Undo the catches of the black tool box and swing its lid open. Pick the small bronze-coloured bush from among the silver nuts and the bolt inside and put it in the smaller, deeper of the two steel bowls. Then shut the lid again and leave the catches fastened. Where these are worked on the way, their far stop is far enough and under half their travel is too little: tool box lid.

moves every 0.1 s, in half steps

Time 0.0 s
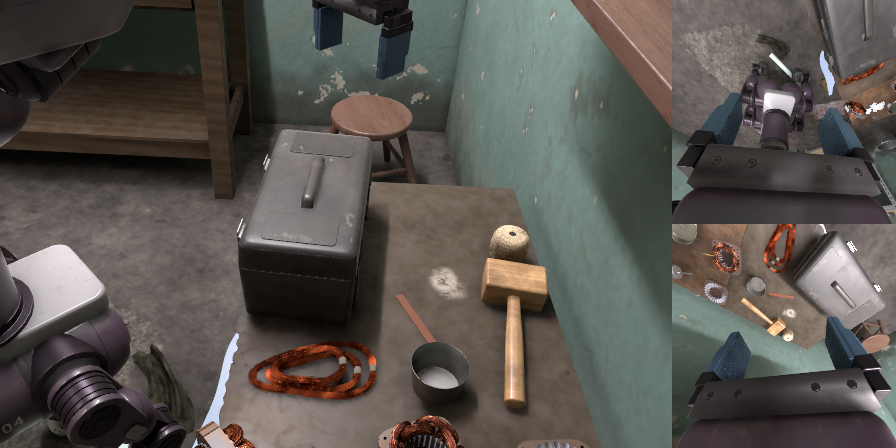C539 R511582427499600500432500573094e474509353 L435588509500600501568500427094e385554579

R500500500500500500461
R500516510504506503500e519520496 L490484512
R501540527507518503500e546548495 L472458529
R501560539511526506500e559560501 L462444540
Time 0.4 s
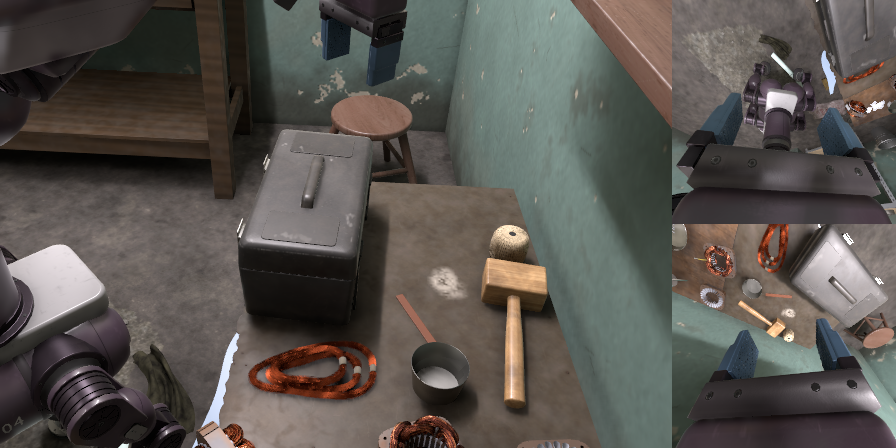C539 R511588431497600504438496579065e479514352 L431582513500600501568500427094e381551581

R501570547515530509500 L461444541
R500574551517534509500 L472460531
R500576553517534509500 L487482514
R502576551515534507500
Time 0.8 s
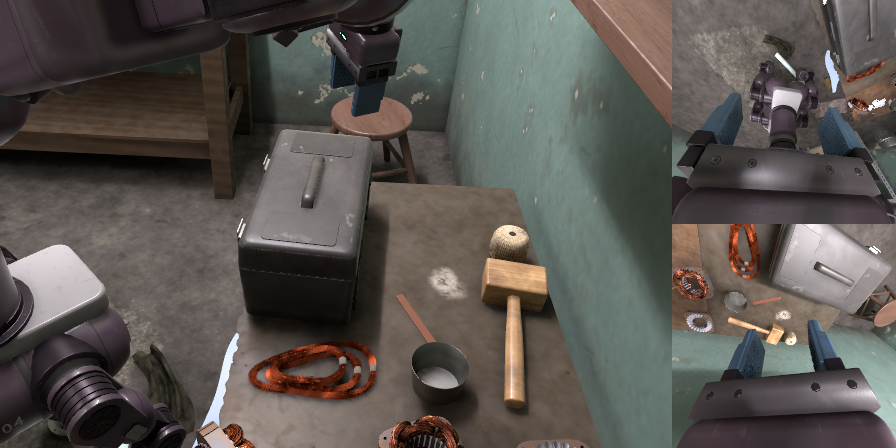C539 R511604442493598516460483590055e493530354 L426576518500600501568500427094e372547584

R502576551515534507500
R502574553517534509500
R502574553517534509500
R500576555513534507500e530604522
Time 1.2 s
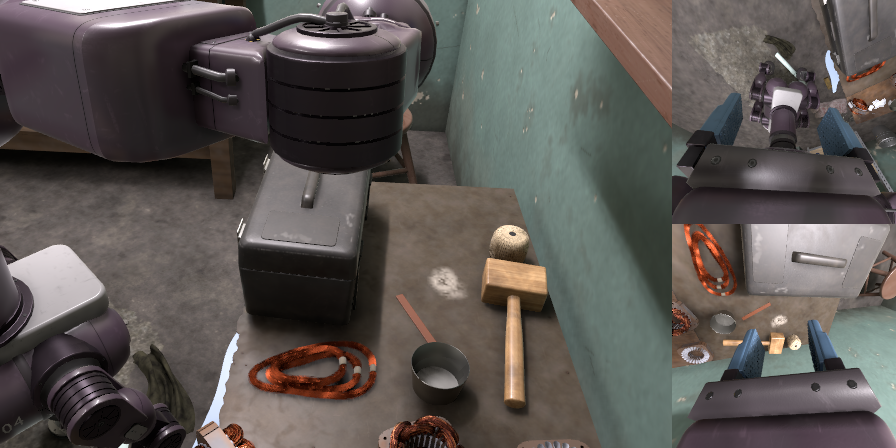C539 R511620454493596529486471595055e503556355 L426576518500600501568500427094e372547584

R495576558511536504500
R490574563507538503500
R483574566502538502500
R479570569496538499500
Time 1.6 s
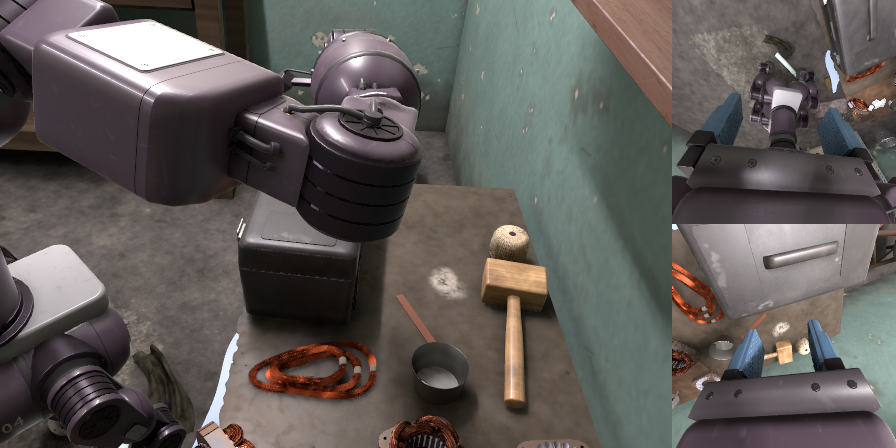C539 R508637468499595533513468594055e508580364 L426576518500600501568500427094e372547584

R472566570492536498500
R468562571490536498500 L500500500
R466558571486536497500
R465554567487536495500
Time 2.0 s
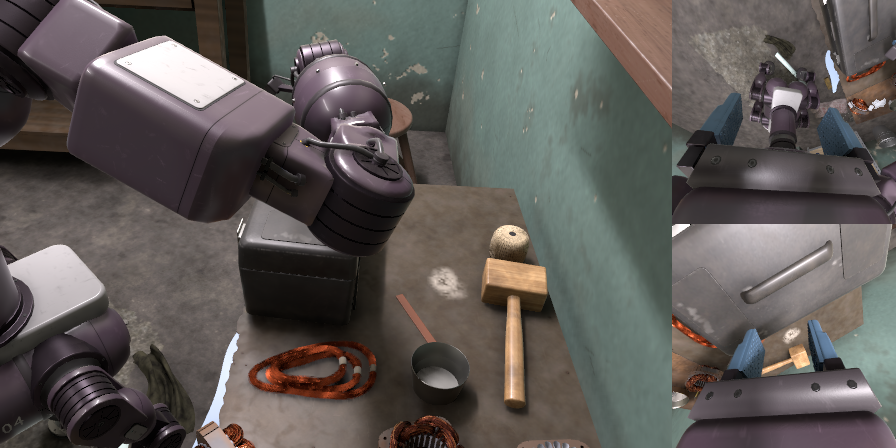C539 R501650483508597523538476589055e510601383 L426576518500600501568500427094e372547583

R460552560489536494500
R457548545493536493500
R456544530498536489500
R455538514503536486500
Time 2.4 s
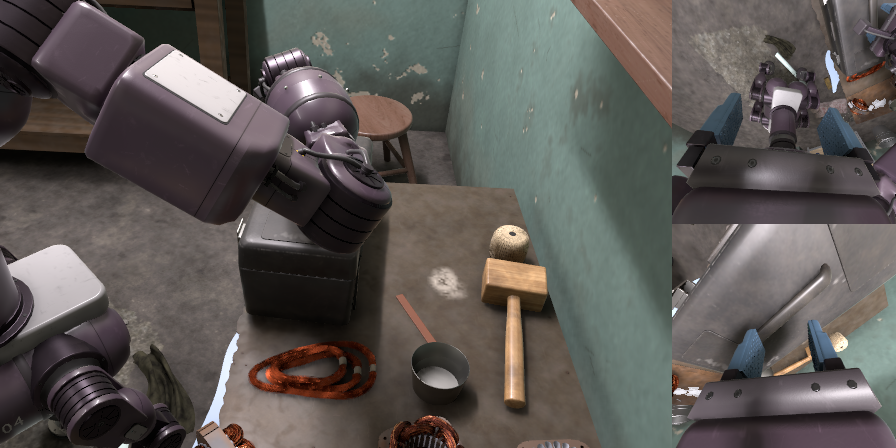C539 R492660492520597515559476577055e507614400 L426576518500600501568500427094e372547583

R453532499507534485500
R454524487511532484500
R455520479512532482500
R454520475512530482500e485520503
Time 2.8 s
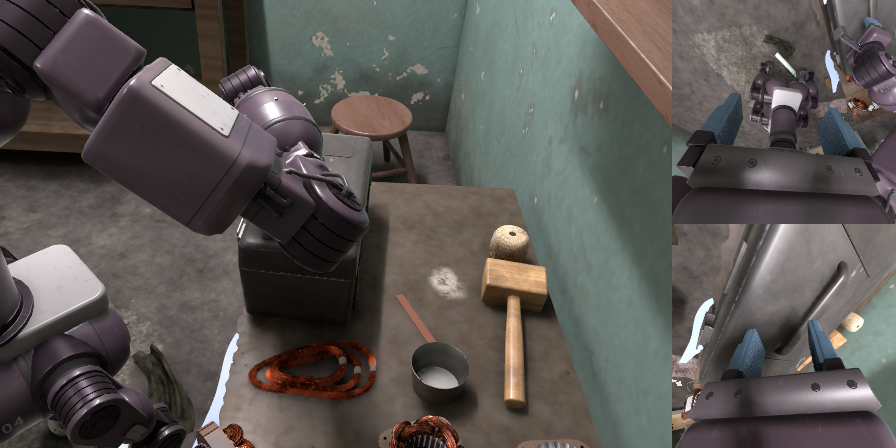C539 R482665489536592516572462558055e501624402 L426576518500600501568500427094e372547584

R454518473514530482500e500502512
R456516473514530480500e502498521
R456518473512530482500e507490536
R454518475511530484500e520466563
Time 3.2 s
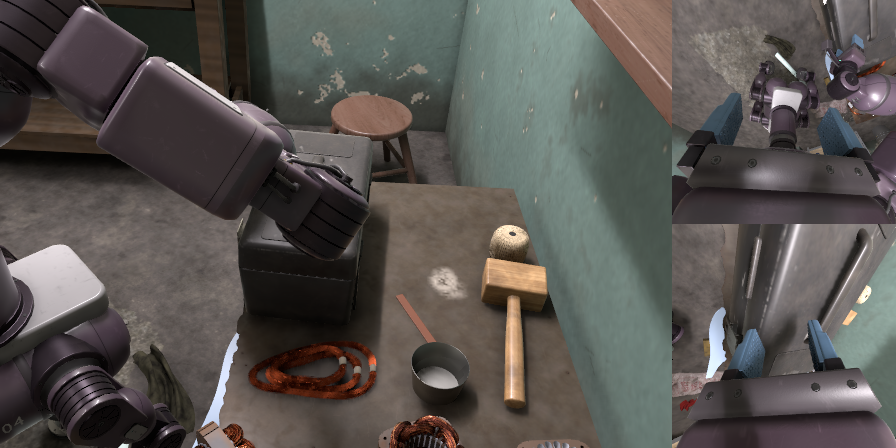C539 R473668484550585515576448540055e501624406 L426576518500600501568500427094e372547584

R454518473512530482500e523456584
R455518471512530482500e510470587
R455518471512532482500e494490582
R456516475511528486500e489480598
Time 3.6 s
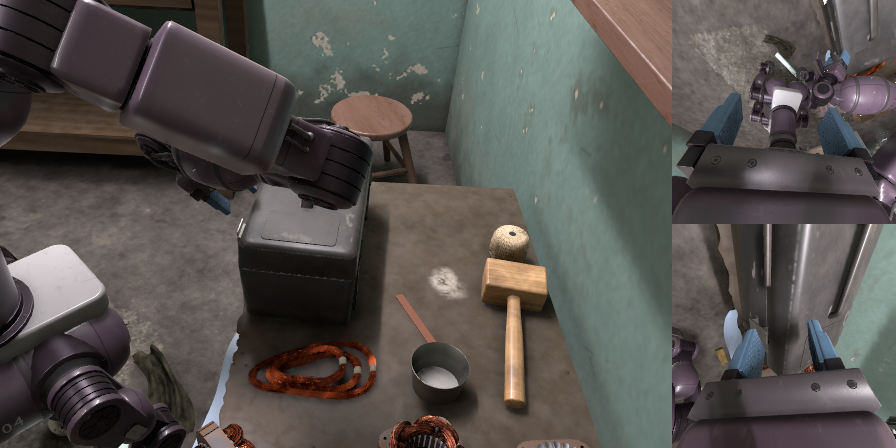C539 R462673477566575509573434514055e503618424 L426576518500600501568501427094e372547583

R463512481509522487500e493450623
R471508482506520489500e485438630
R475508483504520489500e473448617
R473510483504520491500e462464601
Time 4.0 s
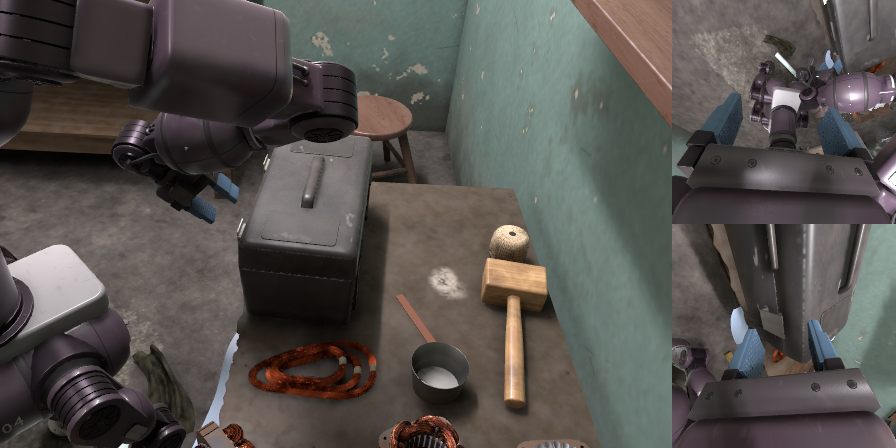C539 R457674474573569505569427502055e500607449 L426576518500600501568500427094e372547583

R473510483506520491500e457476583
Re472488550
R493500497500504498500
R498500500
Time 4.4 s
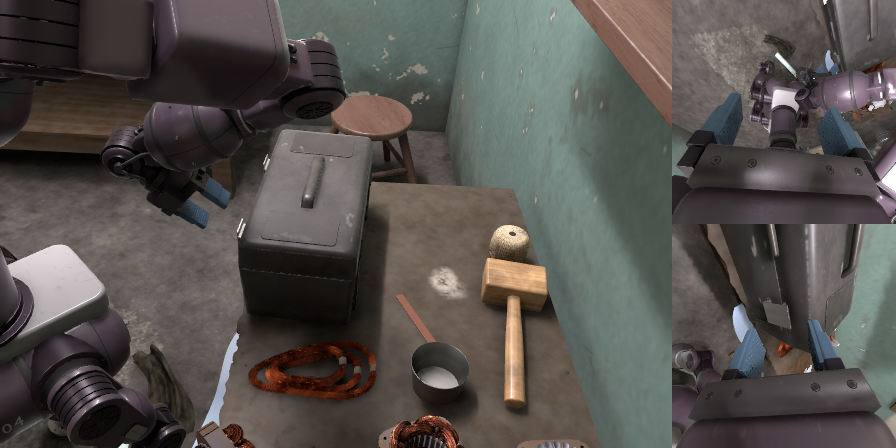C539 R453675471576565501565424493055e495604461 L426576518500600501568500427094e372547584

hold
hold
hold
R520518500500502500500e500480510
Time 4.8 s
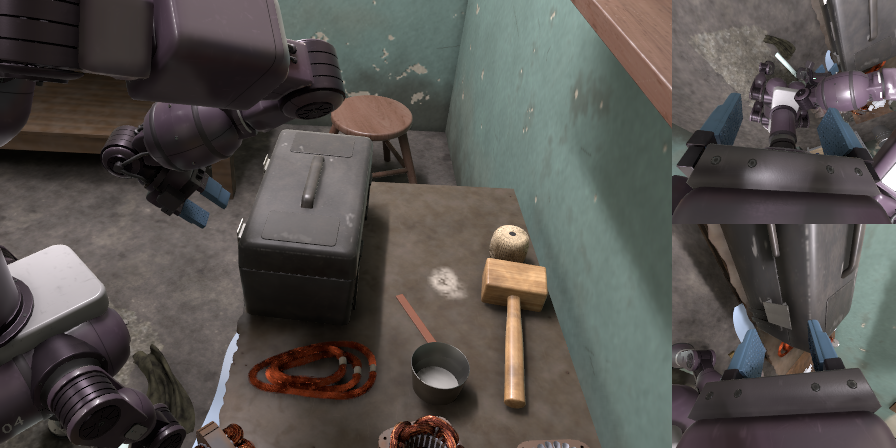C539 R453676471576565500565424494055e495604461 L426576518500600501568500427094e372547584

R538534501500504500500e500464522
R536540501e494470523
R523542498e494496511
R513542498e494514501
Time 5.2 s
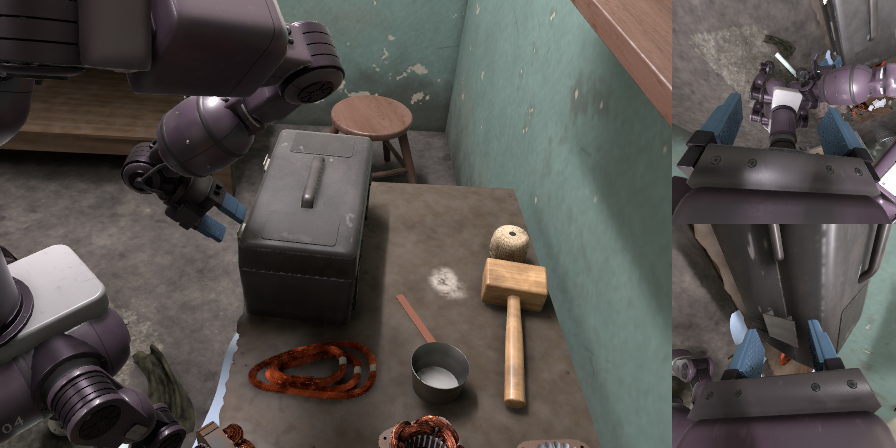C539 R460685471576565499564424493055e493600464 L426576518500600501568500427094e372547583

R500540500
R483532503
R469524502
R467524502
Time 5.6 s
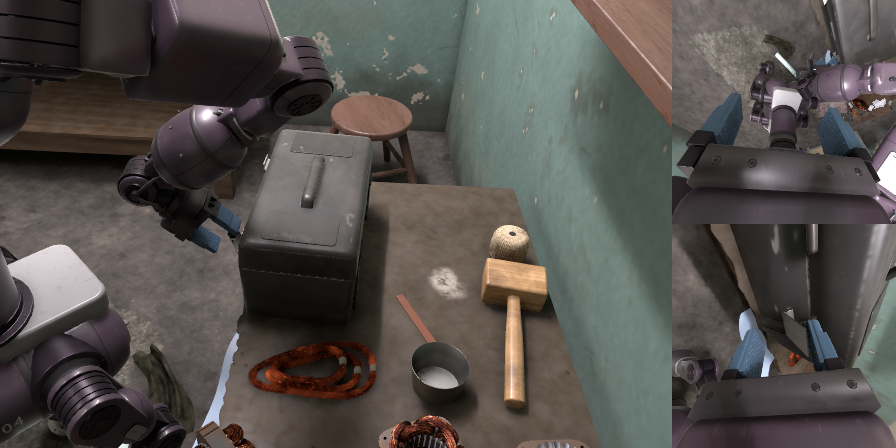C539 R456691472576565499564424493055e490606465 L426576518500600501568500427094e372547583

R471526503
R479530502
R486526508
R492502533
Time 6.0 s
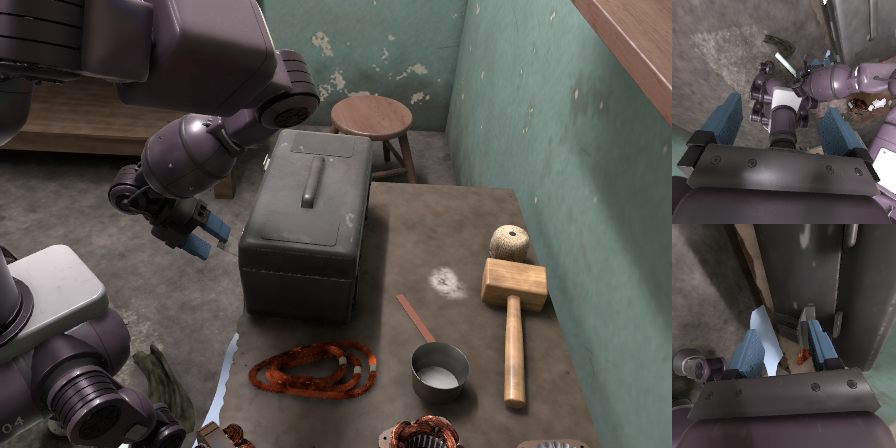C539 R452696473576565499564424493055e485611466 L426576518500600501568500427094e372547583

R496472564500500500500
R499458587500498498500
R504458594501496496500
R510460596503496493500
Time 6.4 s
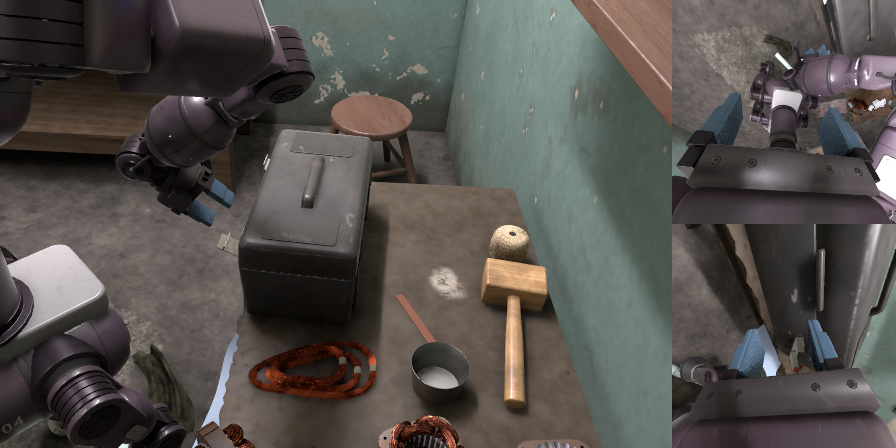C539 R452688492578563501563422493055e482605473 L426576518500600501568500427094e372547583

R514462598504496491500
R516462599504494491500
R520464598503494493500
R525474590503494494500
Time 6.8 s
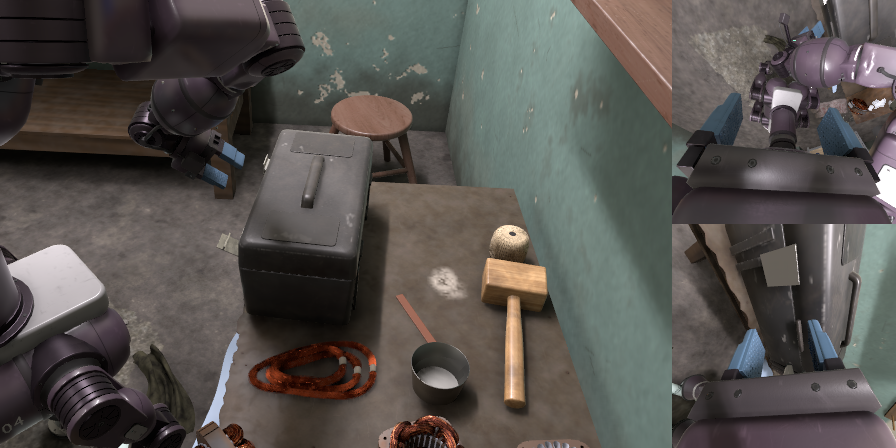C539 R456680513582558505558419494055e478597480 L426576518500600501568500427094e372547583

R535486582503496494500
R543498571
R546508558
R537524531
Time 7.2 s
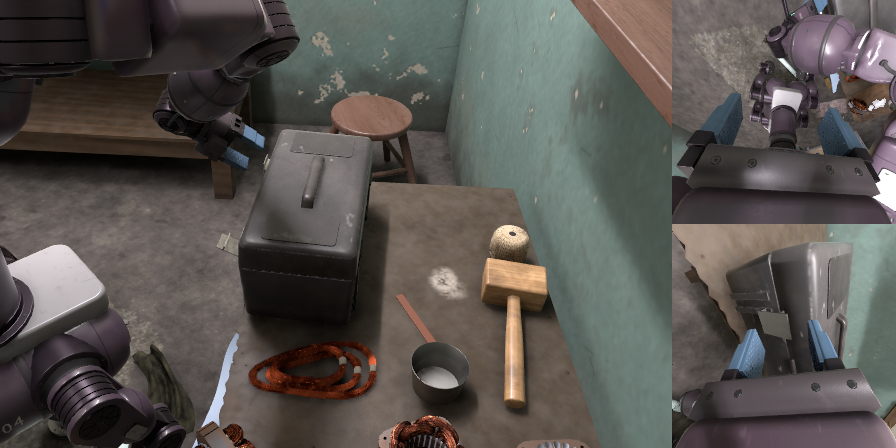C539 R464680526583556506556418493055e476595483 L426576518500600501568500427094e372547583

R523536508
R511544498
R502542498
R482534501
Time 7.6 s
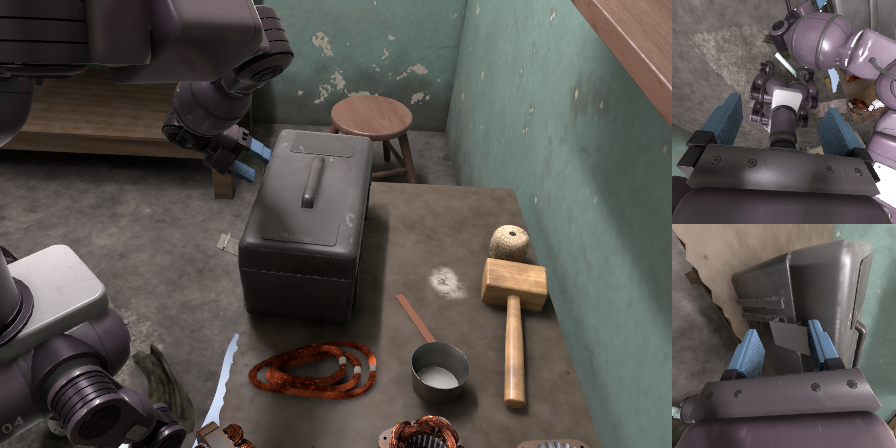C539 R467689528583556506556417493055e474600482 L426576518500600501568500427094e372547583

R469524502
R467528502
R473526503
R479530502
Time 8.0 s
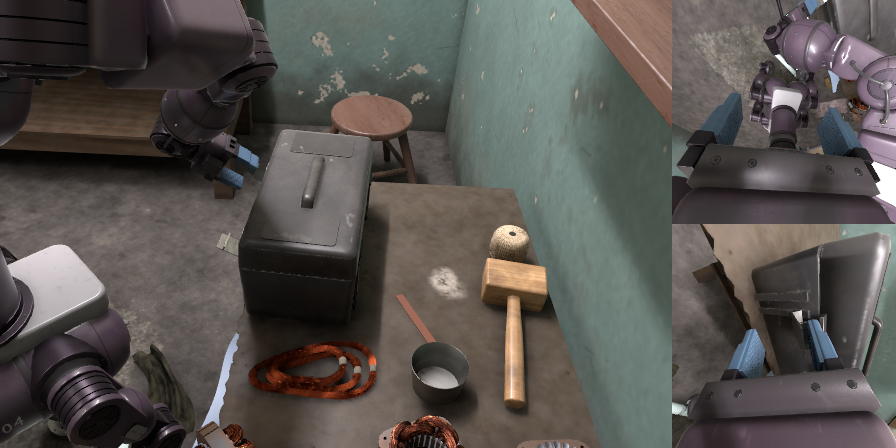C539 R460694528583556506556417493055e467606483 L426576518500600501568500427094e372547583

R484526497500500502529
R486504475
R485480452500500500500
R483472450
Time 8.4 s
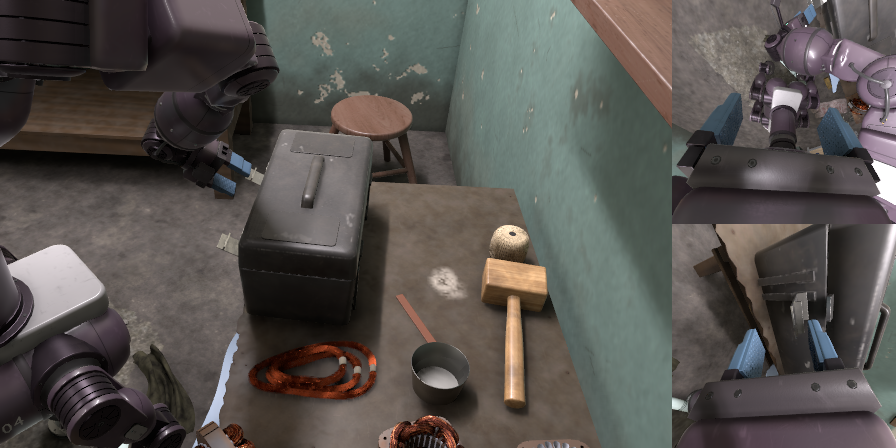C539 R457694523583556506556418494055e468607482 L426576518500600501568500427094e372547583

R484478458e518480499
R492486476
hold
hold
R500500500
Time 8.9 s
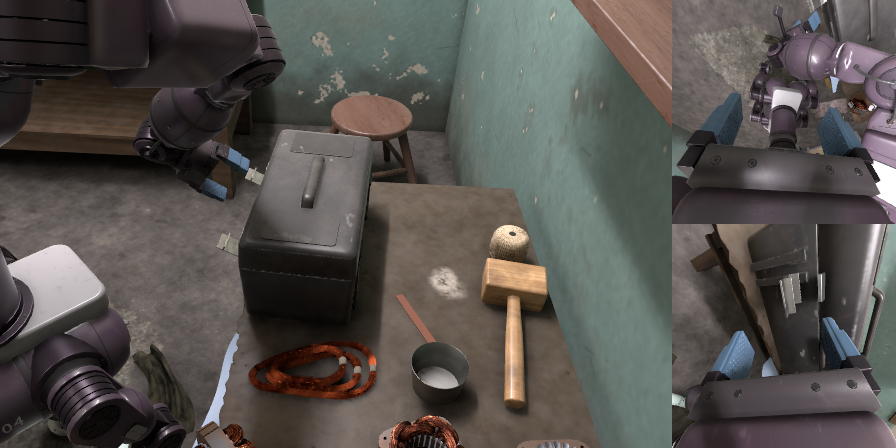C539 R455691518583556506556418494084e470604482 L426576518500600501568500427094e372547583

hold
hold
R508476471494510499500
R518452440487518495500
R530446426485522495500e539452497
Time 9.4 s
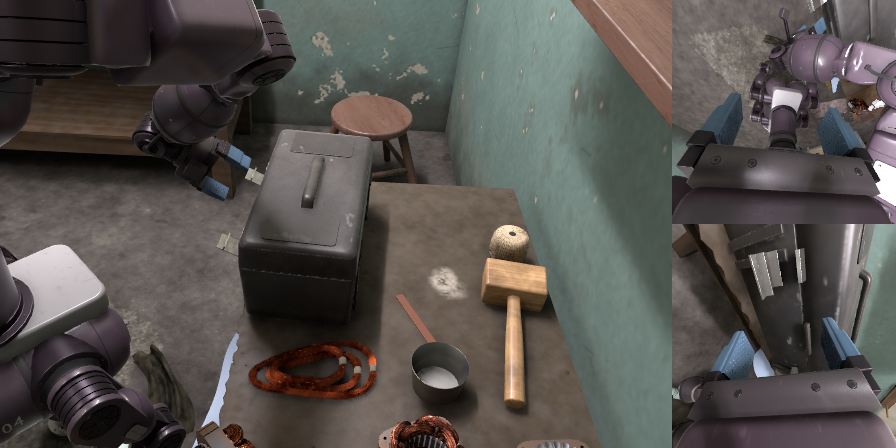C539 R457685509584555496554416494084e474602481 L426576518500600501568500427094e372547583

R538454428487520495500e538452495
R551472445491512496500
R559494460
R557504476
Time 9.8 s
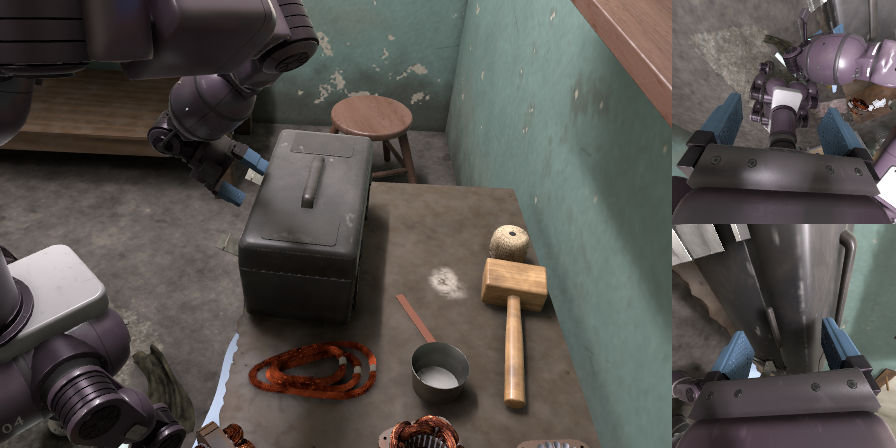C539 R468680499584553487553415495084e483594477 L426576518500600501568500427094e372547583

R545502488500502500500
R531498496
R521496498
R511490498
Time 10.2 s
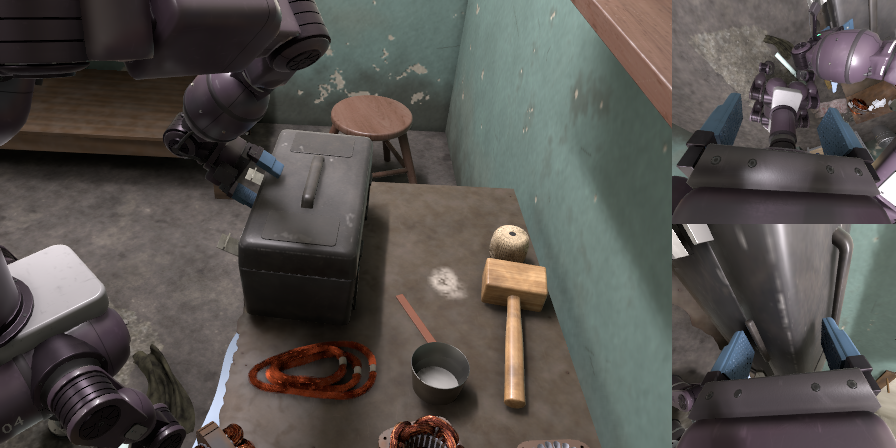C539 R475680498584553487553415494084e488592475 L426576518500600501568500427094e372547583

R504482499
R504474499500500508500
R506466499502498519500
R516450499505498527500
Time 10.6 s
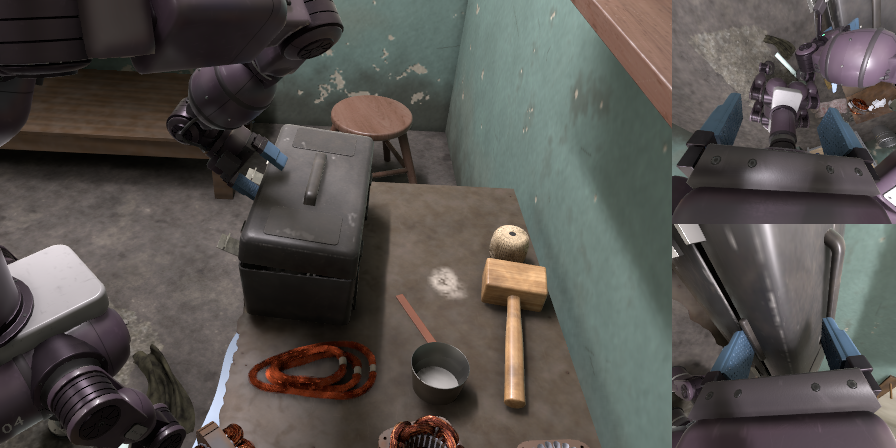C539 R476674497579561488560421493084e492586472 L426576518500600501568500427094e372547583

R523436498506498532500
R531428498506498534500e569424430
R537428497507498536486
R544432496507498536500
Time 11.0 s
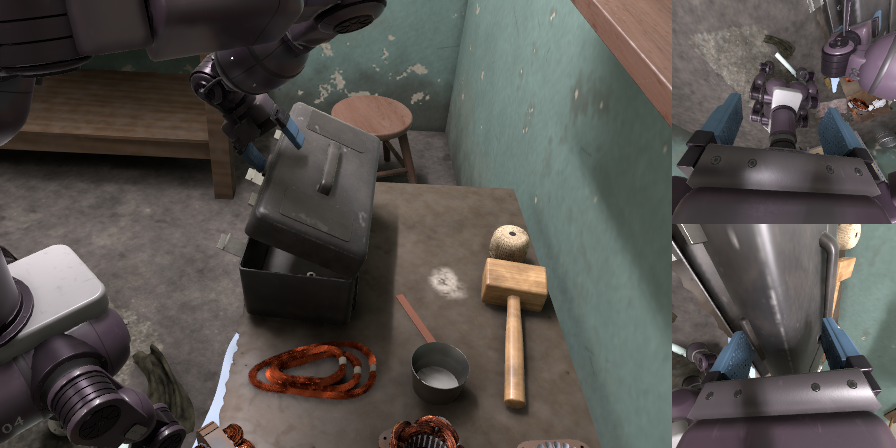C539 R482659497560580492579439491084e506570458 L426576518500600501568500427094e372547583

R550436495507498536500
R552442496507498536500
R554450494507498536500
R558460495507498536500
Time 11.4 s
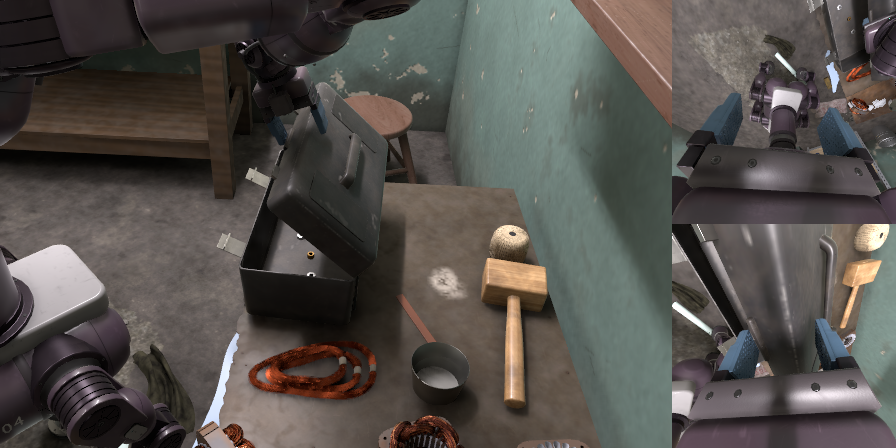C539 R493647495536593497593464490071e515558437 L426576518500600501568500427094e372547583

R564470494507498536500
R577480492508498532500
R591490491507500528500e509490431
R600496491508500522500e507496444
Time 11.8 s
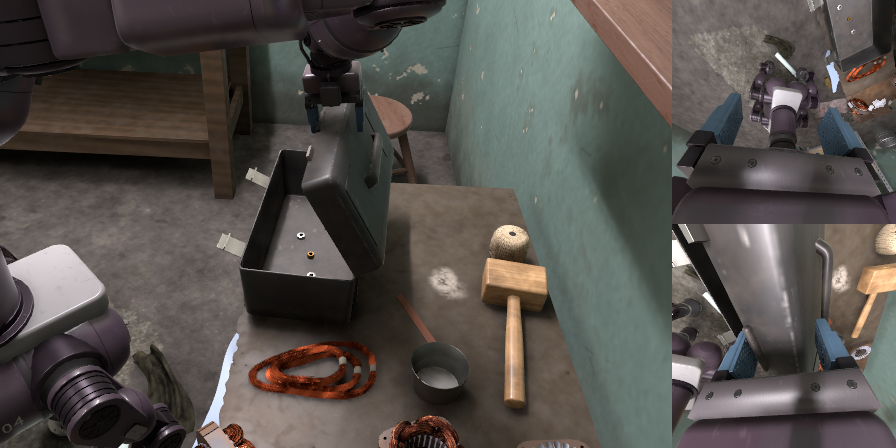C539 R510643494513599502599487489071e519554420 L426576518500600501568500427094e372547583

R604496489507500516500
R596498488506500513500
R587496490506500513500
R573500494506498511500
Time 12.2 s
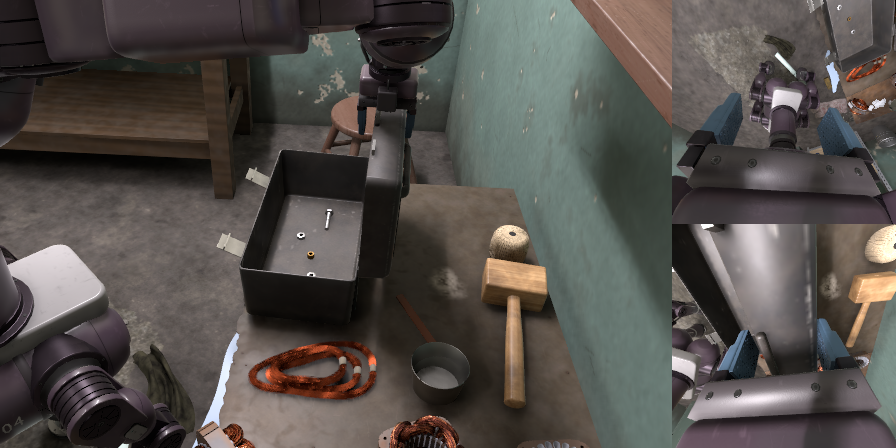C539 R530643491502600506599499488070e519555412 L426576518500600501568500427094e372547584

R558504495505498507500
R542506496503500505500
R529506495501502504500
R525506497501500504500
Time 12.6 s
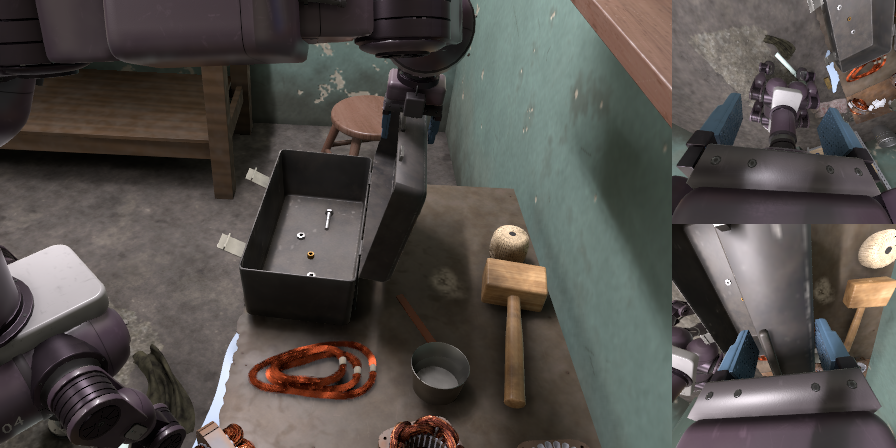C539 R538644490497600508599504489071e520558410 L426576518500600501568500427094e372547583

R523506498502500502500
R512504500
R504500501
hold
hold
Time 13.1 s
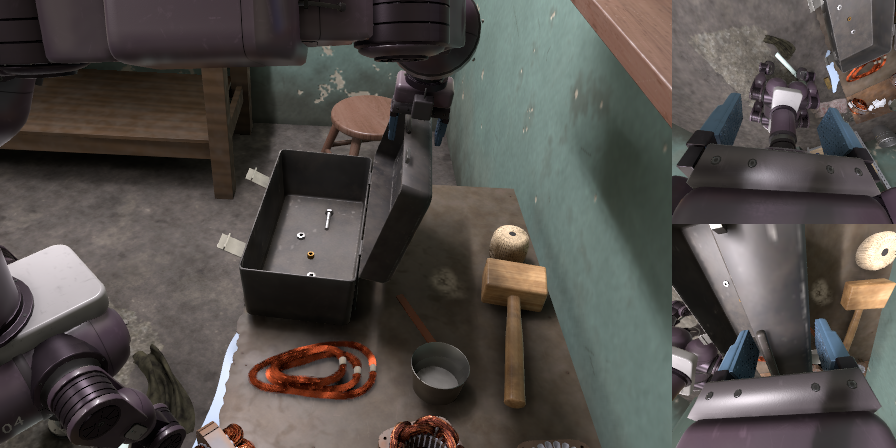C539 R541645490497600509599504489070e520560411 L426576518500600501568500427094e372547583

R502464500
R496430499500500500467e497460485
R469420502500500500500
R435440502496500499500
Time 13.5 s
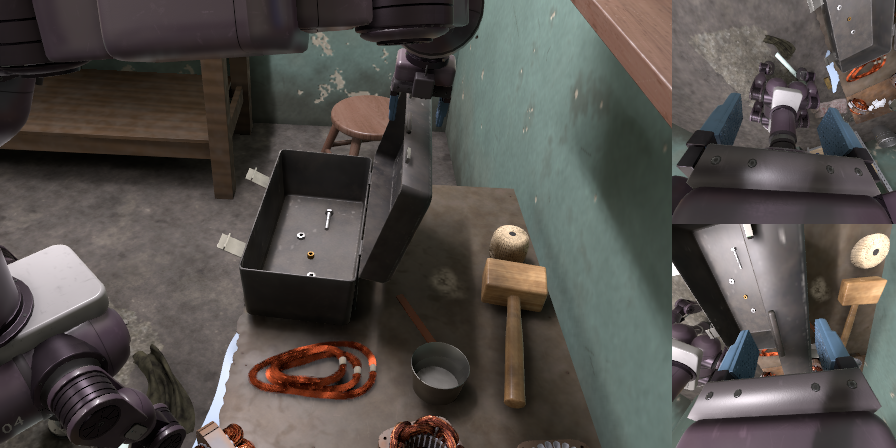C539 R538633490497600509599504489070e519553408 L426575518500600501568500427094e372547583

R410470503
R397496505496502499500
R398526501494502499500
R410550501494502499500
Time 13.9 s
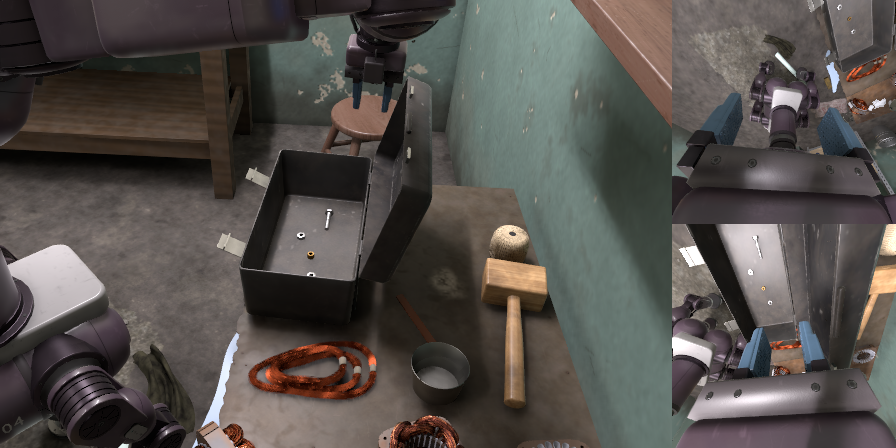C539 R520630491498600506599503488037e519550408 L426576518500600501568500427094e372547583

R431580501494502501500e503528539
R453598499e504540544
R464606499496502499500e502550541
R466608498e500558541
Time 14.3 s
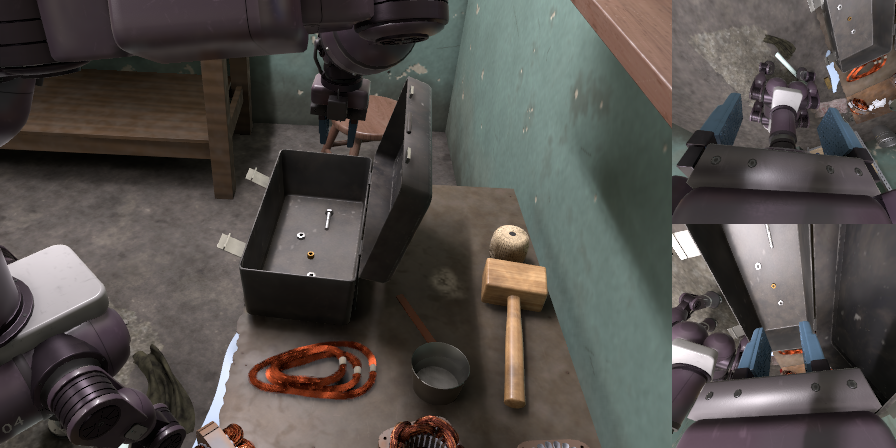C539 R506651491499600502599501486037e519558417 L426576518500600501568500427094e372547584

R470606498498500498500e496560540
R474608497498500500500e494566540
R480610500498502500500
R484612499
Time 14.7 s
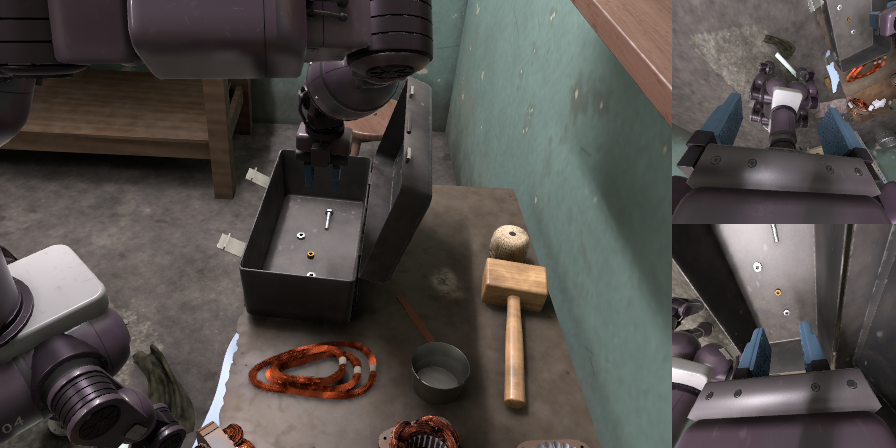C539 R500672490499600500599501486037e518573425 L426576518500600501568500427094e372547584

R492610498
R496608499
R498594500e478564528
R500574500
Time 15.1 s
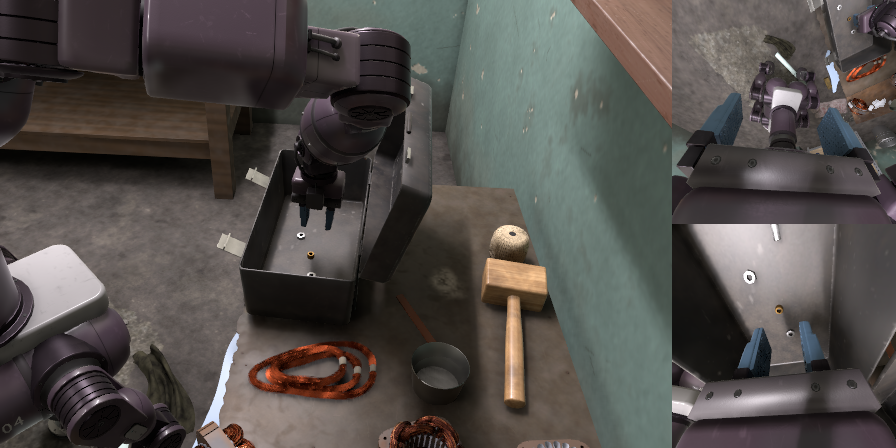C539 R498698490499600500599501485037e514589431 L426576518500600501568500427094e372547584

R502540500500500498500
hold
hold
hold
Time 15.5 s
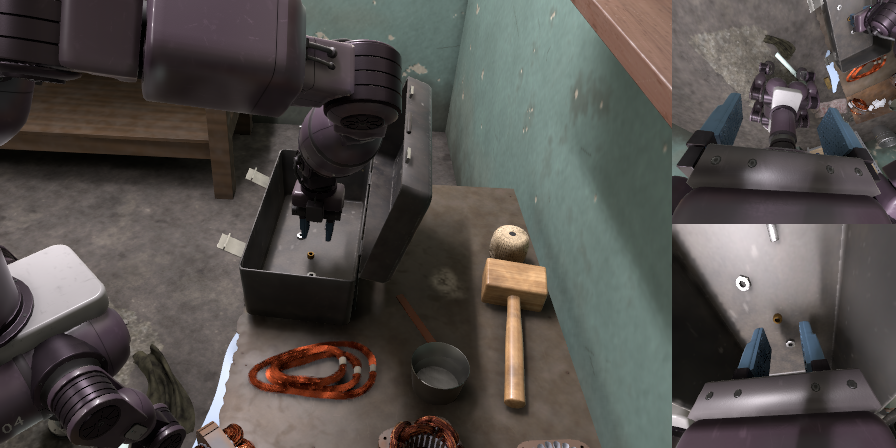C539 R498703490500600500599500485037e513592433 L426576518500600501568500427094e372547583

R494520499
R487542495
R483552495
R489546496
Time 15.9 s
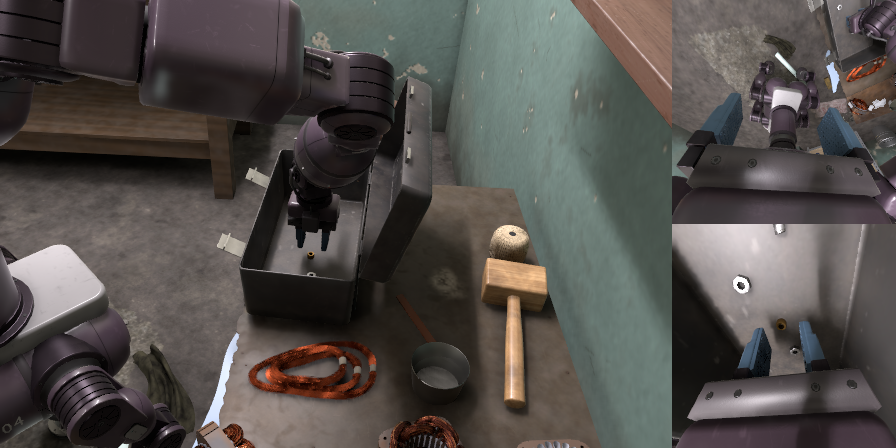C539 R496709490500600500599500485037e511598434 L426576518500600501568500427094e372547583

R494540499500500500500
R498534500
R498520500
R500508498
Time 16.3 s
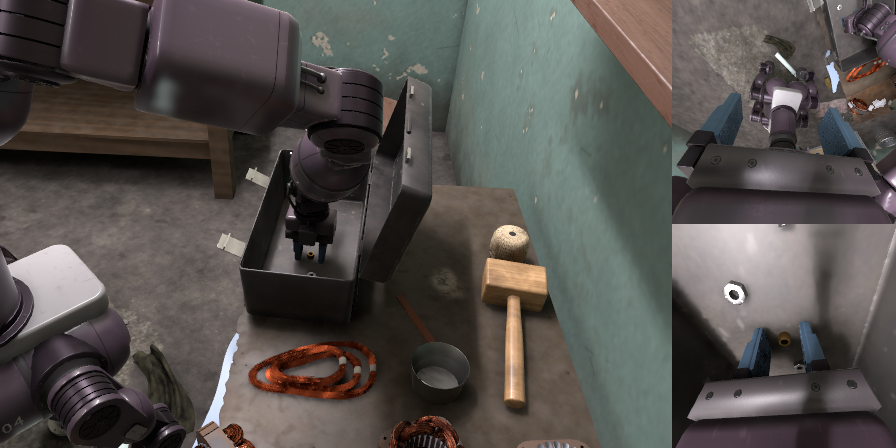C539 R495717489500600500599500485037e508603435 L426576518500600501568500427094e372547583

hold
R500500500500500500462
hold
hold
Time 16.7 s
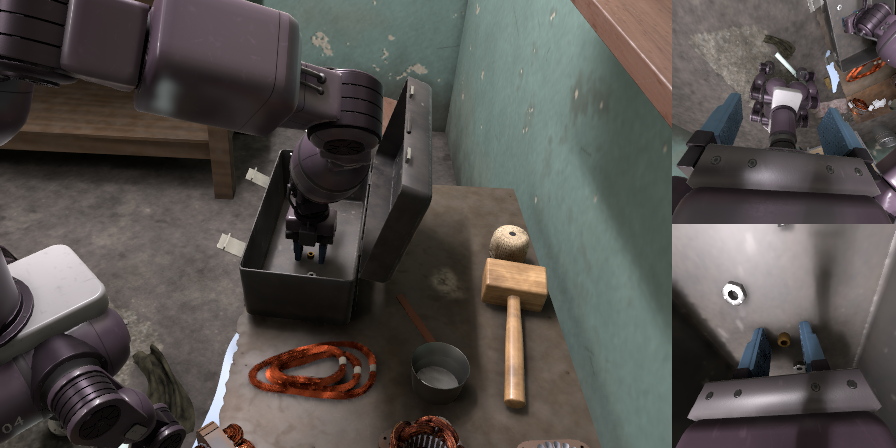C539 R495718489500600500599500485037e508603435 L426576518500600501568500427094e372547583

hold
hold
hold
hold
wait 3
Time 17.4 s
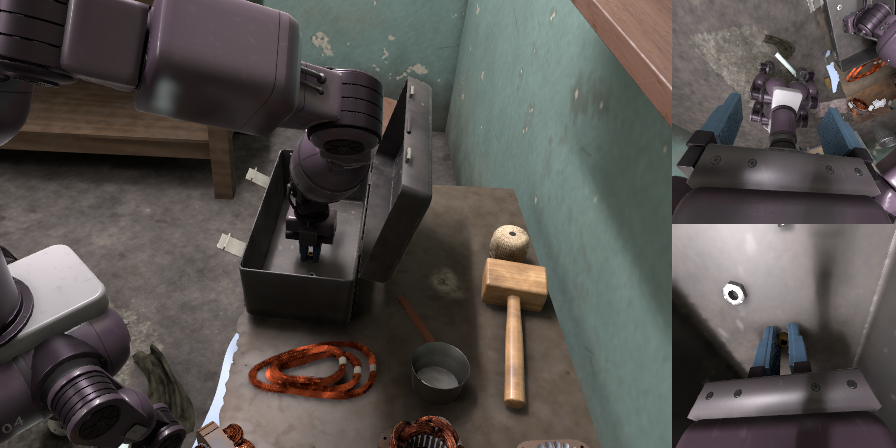C539 R495717489500600500599500485014e508603435 L426576518500600501568500427094e372547583

R500464500
R500428500e526442491
R502404502
R498398500
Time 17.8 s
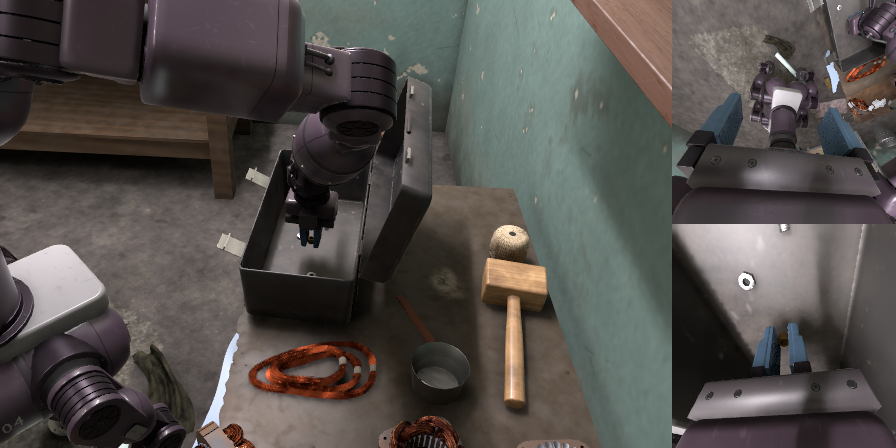C539 R495705489500600500599500485014e512593433 L426575518500600501568500427094e372547583

R498394500
R498394498e523424476
R500394488500504500500e520422469
R501400474500508500500
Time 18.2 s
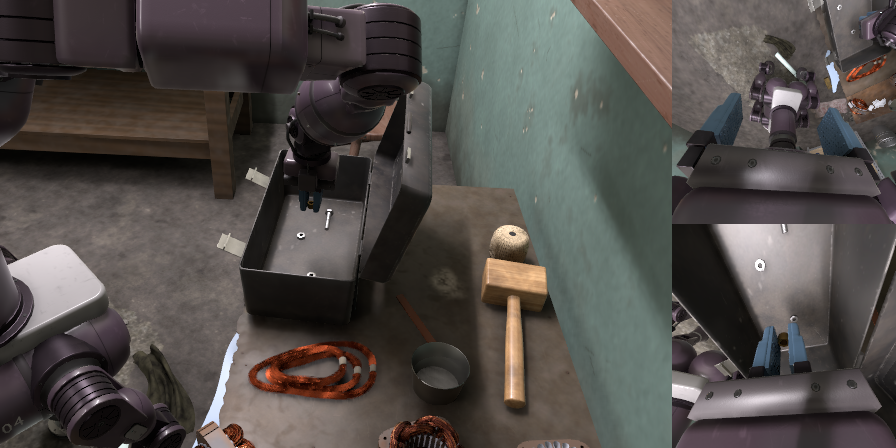C539 R495682488500600501599500484014e518577427 L426576518500600501568500427094e372547583

R503424443500516500500
R506448418502524498500
R507474401503528496500
R508488396503530496500e500476402
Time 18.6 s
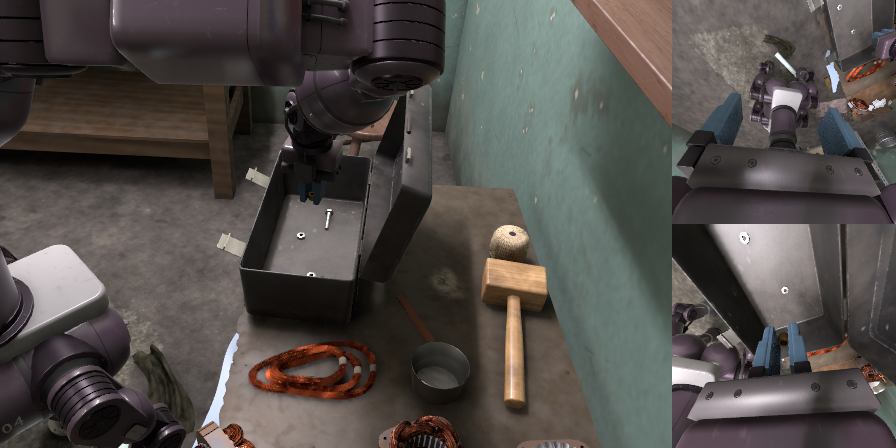C539 R496669473502600502595498469014e520567409 L426576518500600501568500427094e372547584

R509496392502532498500e494478403
R509496392502532498500e489480400
R507498391503530496500e482480401
R506498393505530497500e476478402
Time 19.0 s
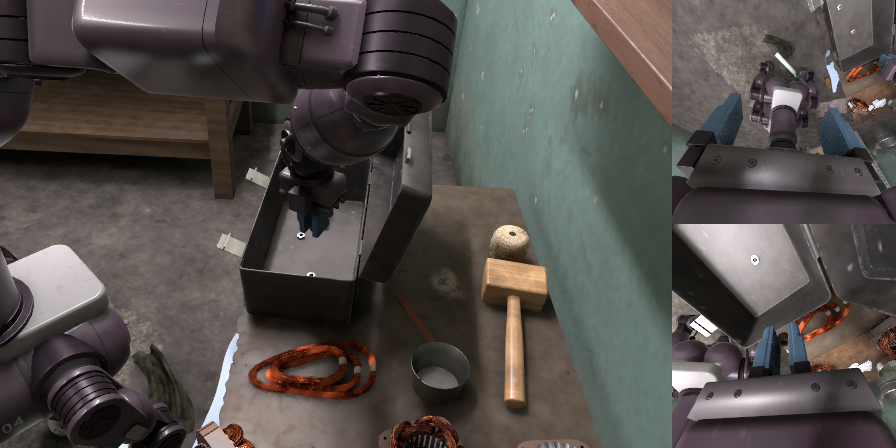C539 R498668449505600504585498447014e517562387 L426576518500600501568500427094e372547583

R508496396505532497500
R512498394503532496500
R525500401502534498500
R538502409502536498500
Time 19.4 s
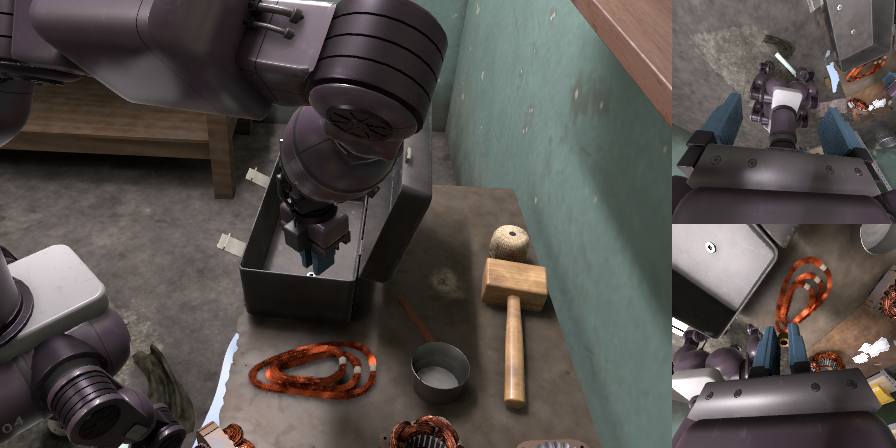C539 R501668427508600505569498428014e510557367 L426576518500600501568500427094e372547584

R553506427502538500500
R568510444502538500500
R582514463500536502500
R592518477500536502500e509500516
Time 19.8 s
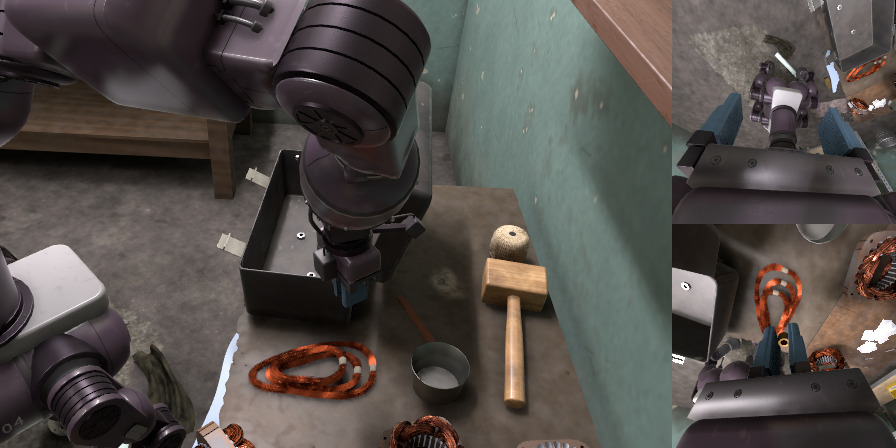C539 R512669414509600504549499413014e506553360 L426576518500600501568500427094e372547584

R598520488502536502500e515506525
R605520496501536504500
R605524496499536504500
R600530497499534504500
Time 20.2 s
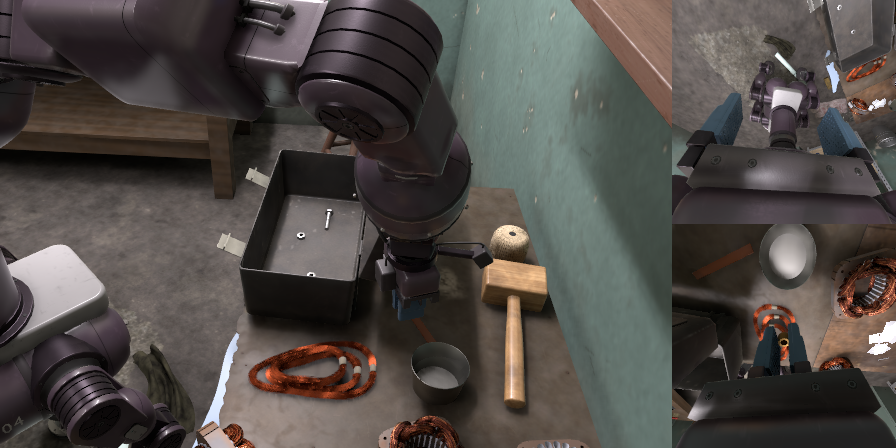C539 R537675412506600501521500402014e510557367 L426576518500600501568500427094e372547584

R580552497500528502500
R559574499500520502500
R533578500500510500500
R513566498
